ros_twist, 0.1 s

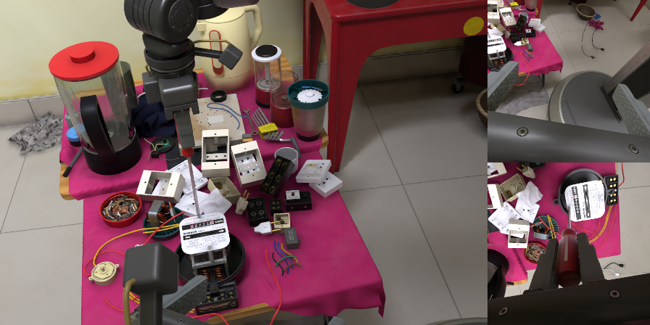R 449 -379 289, 0 -1 -100, -14 99 -1, 20. L 369 45 428, -45 -74 -49, -87 50 5, 110. Camera 371 296 808, -1 -75 -66, -99 8 -9

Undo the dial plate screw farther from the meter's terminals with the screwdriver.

right_twist: {linear: {x: 0.009, y: -0.010, z: 0.000}, angular: {x: 0.04, y: 0.01, z: 2.20}}
right_gripper: {position: 0.000}
left_twist: {linear: {x: 0.000, y: 0.000, z: 0.000}, angular: {x: 0.00, y: 0.00, z: 0.00}}
left_gripper: {position: 0.110}
